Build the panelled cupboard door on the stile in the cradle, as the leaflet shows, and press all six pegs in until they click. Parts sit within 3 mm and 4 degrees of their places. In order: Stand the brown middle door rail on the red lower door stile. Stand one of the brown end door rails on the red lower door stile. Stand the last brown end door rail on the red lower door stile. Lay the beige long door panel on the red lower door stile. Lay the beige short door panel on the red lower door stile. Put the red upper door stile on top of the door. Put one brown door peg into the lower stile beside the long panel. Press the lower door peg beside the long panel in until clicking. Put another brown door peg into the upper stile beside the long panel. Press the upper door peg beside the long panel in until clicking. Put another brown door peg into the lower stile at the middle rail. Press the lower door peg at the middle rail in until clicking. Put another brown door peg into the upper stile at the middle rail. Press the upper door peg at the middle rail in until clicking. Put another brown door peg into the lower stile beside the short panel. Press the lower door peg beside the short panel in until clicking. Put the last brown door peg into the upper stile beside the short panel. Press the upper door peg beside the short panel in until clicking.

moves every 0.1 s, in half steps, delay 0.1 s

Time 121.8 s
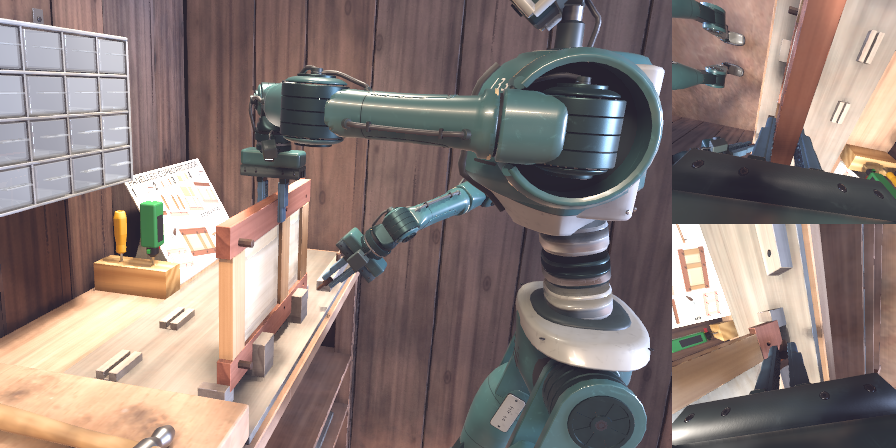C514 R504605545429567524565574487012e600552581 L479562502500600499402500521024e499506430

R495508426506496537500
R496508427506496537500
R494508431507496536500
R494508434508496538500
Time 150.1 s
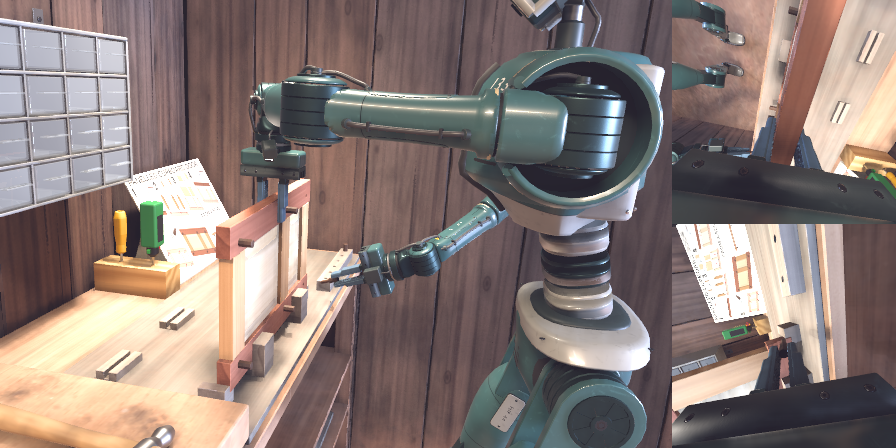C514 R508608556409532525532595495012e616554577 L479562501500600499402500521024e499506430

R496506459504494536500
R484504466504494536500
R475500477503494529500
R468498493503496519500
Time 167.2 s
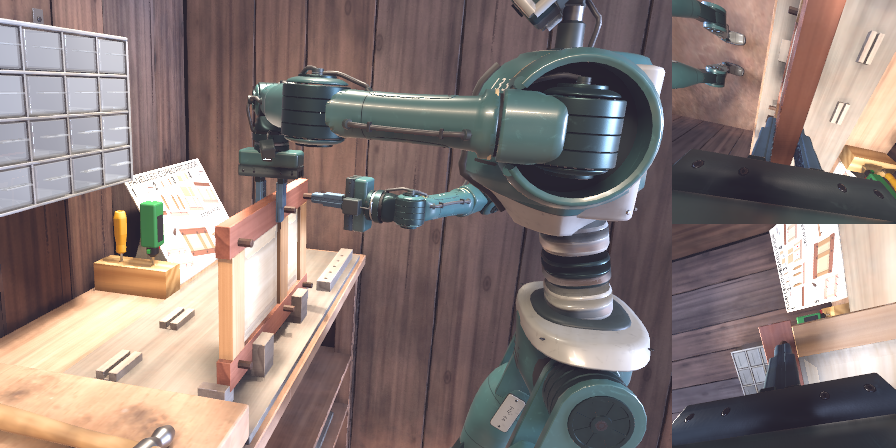C514 R495557548409500542499600500000e599556578 L478562502501600499402501520024e500506430

hold
hold
hold
R505500506e502488509
R530500501502500499530
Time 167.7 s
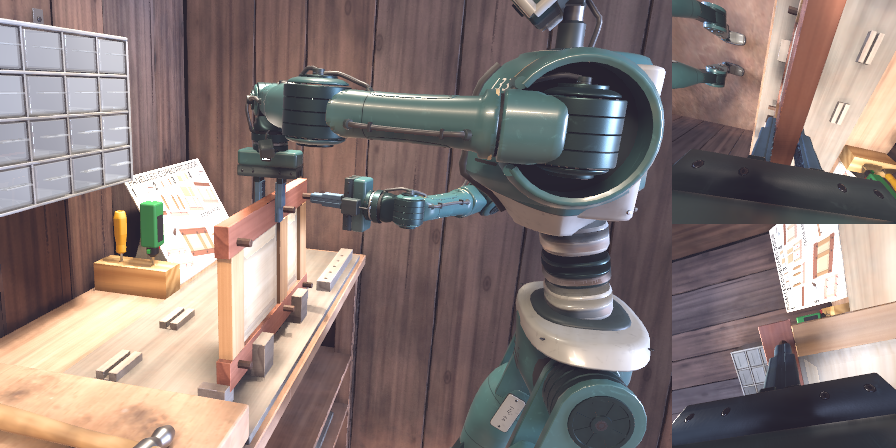C514 R494557548409500542500600500000e598557578 L478562502501600499402501520024e500506430

R527500498
R514500498500500500500
hold
hold
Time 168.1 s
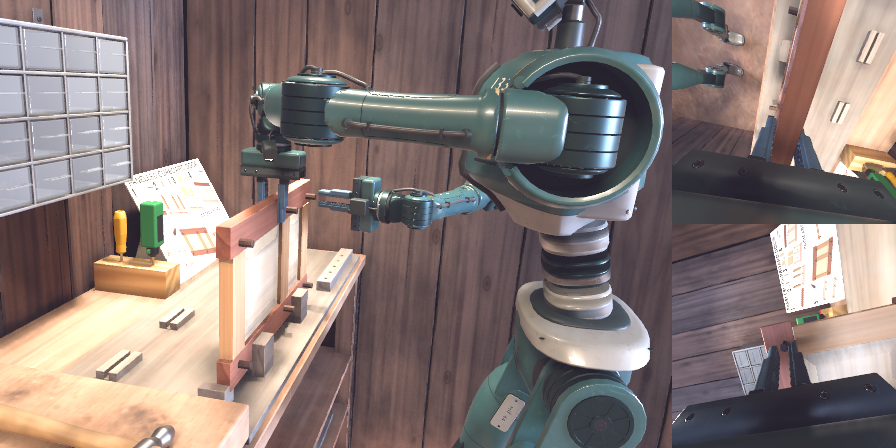C514 R499557548409500542500600501018e601554580 L479562501500600500402500521024e499506430

hold
hold
hold
hold
R527500495 L500502500500500500536
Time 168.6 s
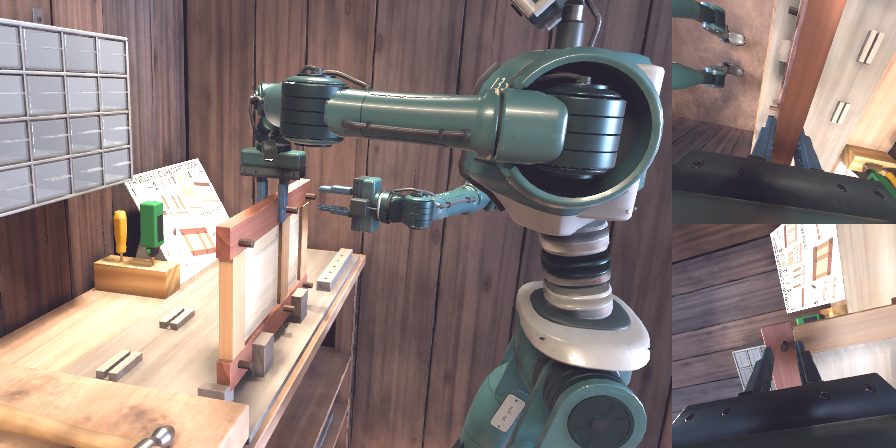C514 R499557548409500542500600501030e601554580 L479562501500600500402500521024e499506430

R555504490
R566516491 L500502500
R563526497 L500496500
R561534501 L500474500
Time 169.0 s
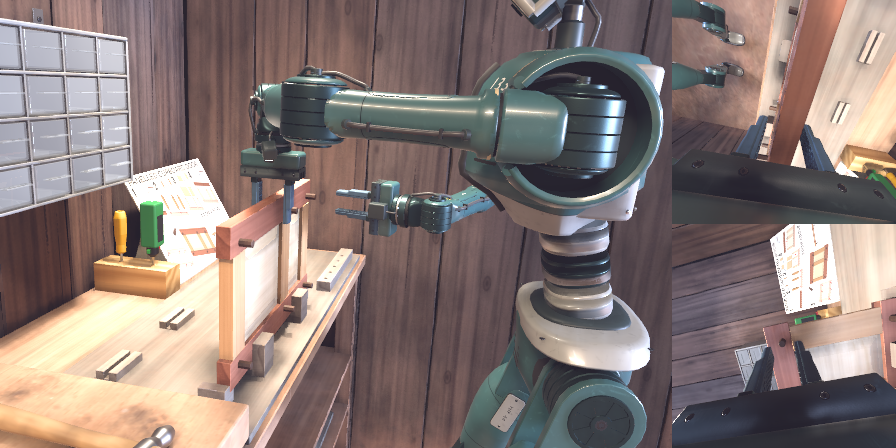C514 R510559546409500542500600501030e607551581 L479562501500600500402500521050e499506430

R559540502 L501450502
R558540503 L504438499
R551536504 L512440498
R533524501 L522442495
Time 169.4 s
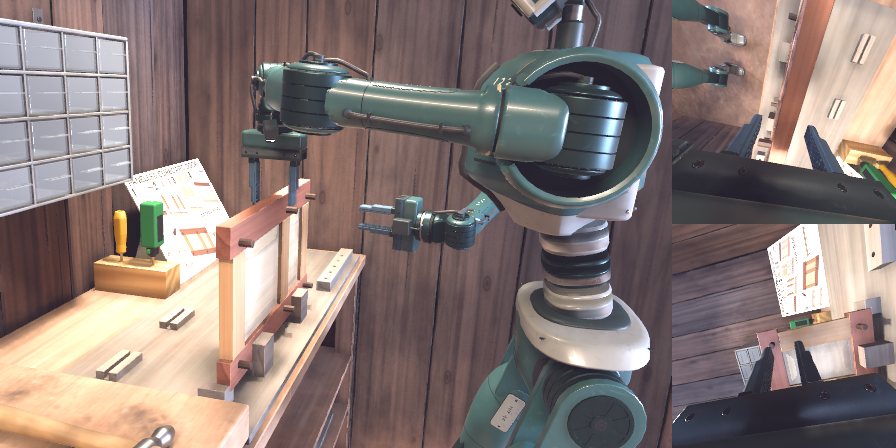C514 R523568547409500542500600501030e615547583 L480551501500600500402500521060e500502430

R514510501 L533444493e501462489
L542446491e501462486
L545454491e500476487
L530470493e499488493
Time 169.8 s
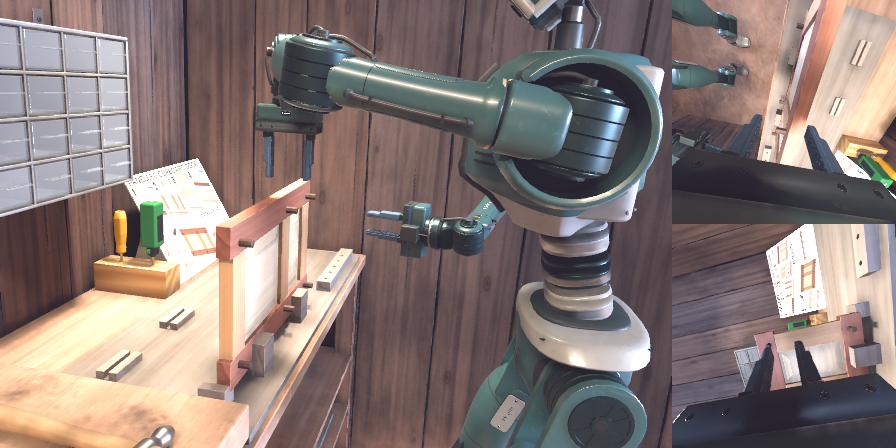C514 R526570547409500542500600501030e617545583 L487540500499600500402499521060e500494427

L513488497e500494497
hold
hold
hold
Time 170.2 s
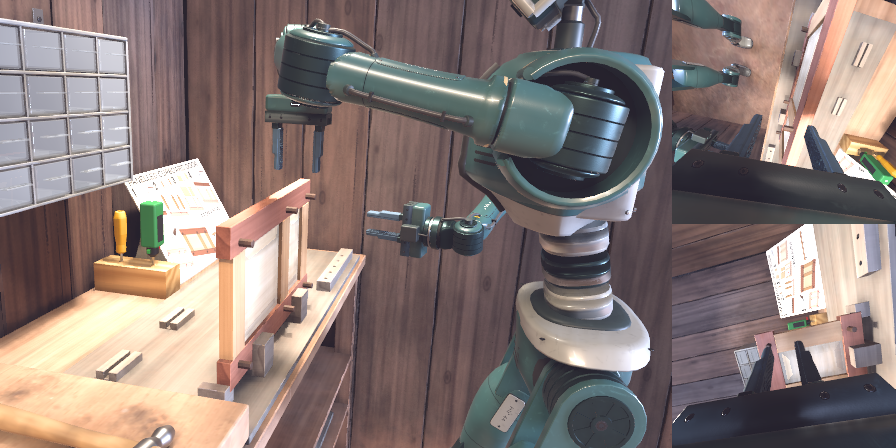C514 R526570547409500542500600501030e617545583 L490537499500600500402500520060e500493426

hold
hold
hold
hold
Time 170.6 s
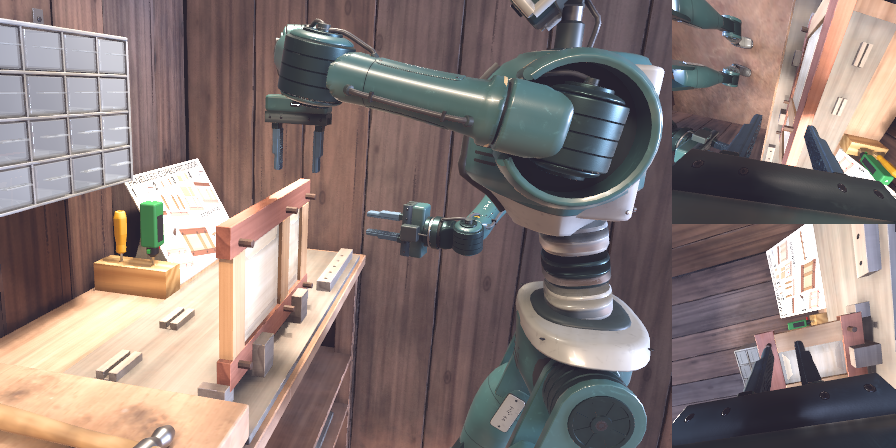C514 R526570547409500542500600501030e617545583 L490537499500600500402500520060e500493426

hold
hold
hold
hold
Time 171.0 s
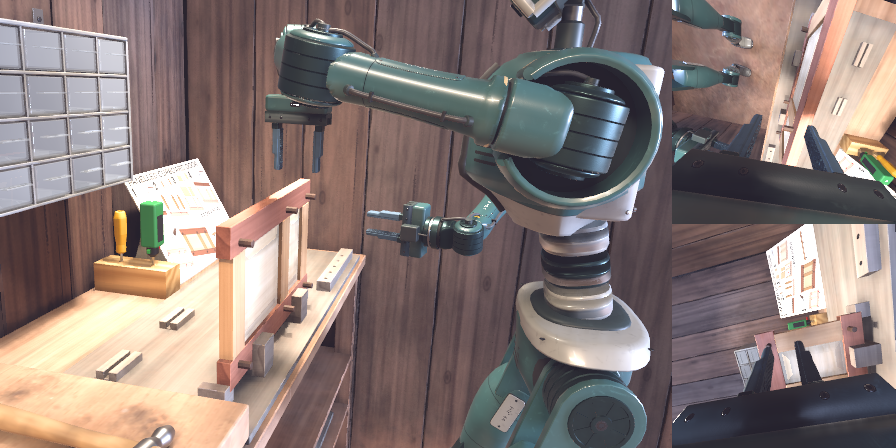C514 R526570547409500542500600501030e617545583 L490537499500600500402500520060e500493426

done
